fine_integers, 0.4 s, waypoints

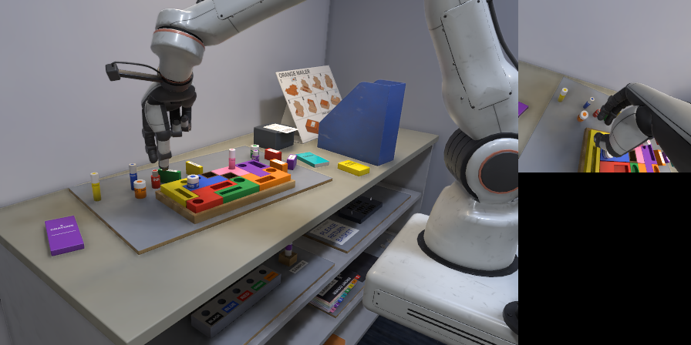R 660 199 866, 1 -1 -100, 86 -51 1, 29, tips 21 42 176, 34 92 178, 9 92 178, -14 57 89, -31 56 82. Base. Camera 13 748 1158, 53 -76 -36, -81 -58 3
65990,19909,86579,27151,15567,24,2857,2134,4170,17612,3407,9153,17819,883,9161,17781,-1393,5724,8936,-3060,5551,8249,0,0,0

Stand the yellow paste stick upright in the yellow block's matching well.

77218,28879,85092,27252,15592,17,2843,2160,4094,17613,3406,9163,17818,930,9211,17780,-1394,5727,9346,-2990,5559,8414,-24,26,0
